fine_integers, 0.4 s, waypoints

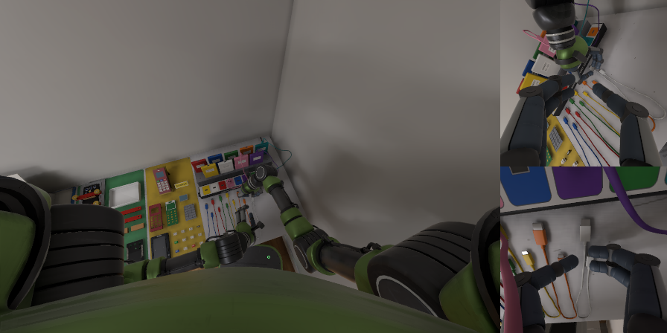R 420 18 20, 0 0 -100, 33 -94 0, 13, tips 0 -15 129, 12 15 131, -12 15 131. L 292 23 168, 84 -2 -55, -45 -60 -66, 25, tips 0 22 145, 12 -21 147, -12 -21 147. Base. Head 3 62. Camera 96 4 953, 47 2 -88, 5 -100 0
41986,1836,1982,-30957,-5262,25,1288,0,-1540,12909,1152,1454,13059,-1152,1462,13073,29157,2307,16804,-21939,11017,-11959,2536,0,2183,14516,1152,-2060,14680,-1152,-2065,14664,0,0,0,486,10798

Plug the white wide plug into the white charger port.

45751,2539,857,-31066,-4724,-185,1319,0,-1586,12872,1152,1466,13113,-1151,1457,13139,29481,1048,15586,-21923,10954,-12098,2587,0,2163,14528,1152,-2096,14690,-1151,-2101,14674,-2,1,-1,476,10794
